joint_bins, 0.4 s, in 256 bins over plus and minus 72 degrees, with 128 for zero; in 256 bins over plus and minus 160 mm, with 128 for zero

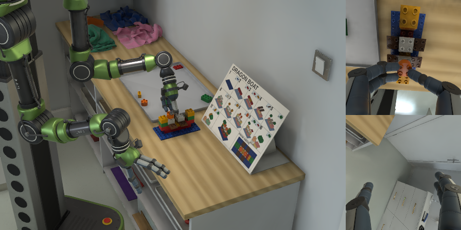R joints 6 -1 116 0 -106 -1, 560 -268 973, 75 -7 -66, 66 -5 75, 126, tips 0 -75 146, 12 74 147, -12 74 147. L joints 23 -9 108 37 -86 112, 423 298 857, -2 0 -100, 69 -73 -1, 15, tips 0 16 129, 12 -15 130, -12 -15 130. Torso joints 697. Base. Camera 1057 -1452 2106, -28 78 -56, 94 33 0

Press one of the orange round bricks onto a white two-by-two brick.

128 128 128 128 128 128 255 128 128 128 128 128 128 128 128 128 128 128 126 128 130 126 0 128 128 128 128 128 128 128 128 128 128 128 128 128
